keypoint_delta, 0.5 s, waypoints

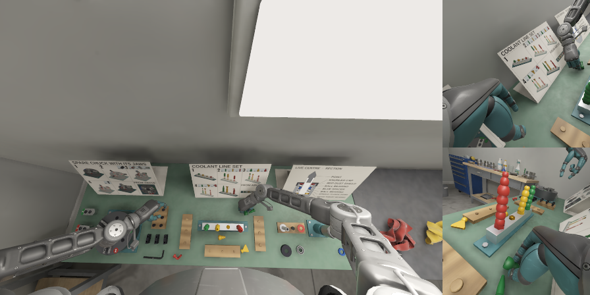R 145 980 -35, 8 94 -34, -97 0 -23, 5, tips 15 31 124, 16 59 126, 6 44 74, -10 40 66. L -293 792 -29, 18 98 -10, -47 -1 -88, 18, tips 15 -23 124, 15 -70 126, 6 -43 74, -10 -41 66. Base. Head 0 69. Camera 1817, 0 93 36, 100 0 0

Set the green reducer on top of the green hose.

R500500500495500498506500501t502512496i502490496m500500495r500500495 L500500500498500496502500504t500500500i500500500m500500501r500500500 B500500500 E499500
